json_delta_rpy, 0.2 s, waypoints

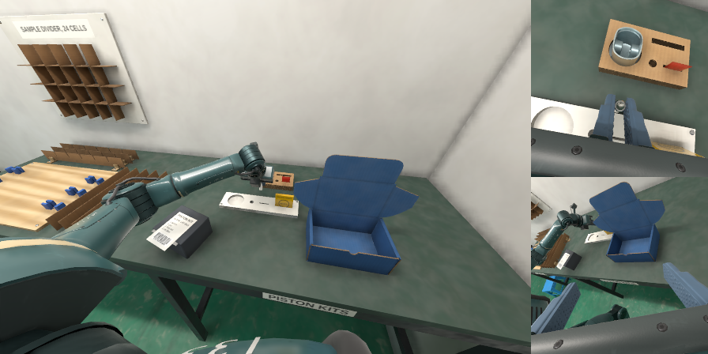R 280 -314 329, 54 67 -52, 56 -74 -37, 110. L 614 253 81, 56 11 -82, 20 -98 0, 13. Base. Head 22 36. Camera 111 33 497, 76 30 -58, 37 -93 0

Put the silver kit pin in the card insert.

{"right": {"position": {"x": -0.1, "y": 0.0, "z": 0.1}}, "left": {"position": {"x": 49.3, "y": -15.7, "z": 3.5}, "rotation": {"roll": 0.1, "pitch": -0.4, "yaw": 0.0}, "grip": 0.08}, "base": {"forward": -0.2, "left": 0.0, "turn_left": 0.0}}
